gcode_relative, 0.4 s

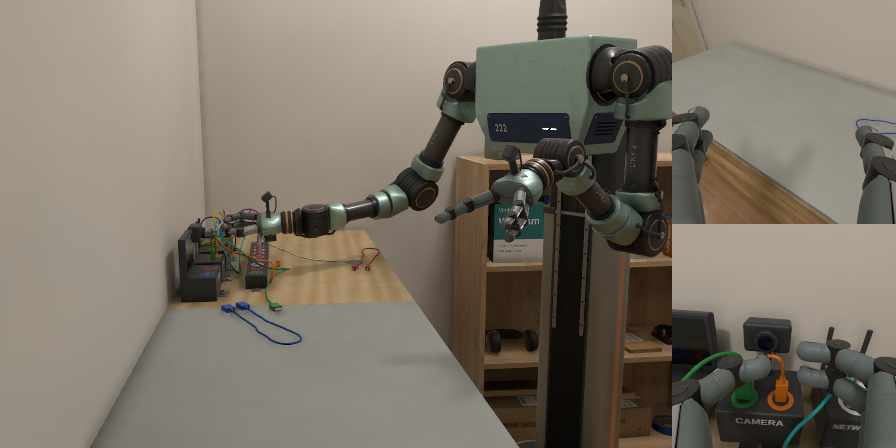R 628 -536 930, 87 -49 -5, -48 -87 12, 20, tips 0 -19 130, 12 18 131, -12 18 131. L 532 235 1035, 91 0 -41, 0 -100 0, 126, tips 0 75 145, 12 -74 147, -12 -74 147. Base. Camera 1351 1014 1228, -56 -81 -17, -82 57 -1

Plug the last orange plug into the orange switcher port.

T1 G91 G1 X-0.2 Y0.2 Z13.0 A0.0 B0.0 C0.0 S19.6
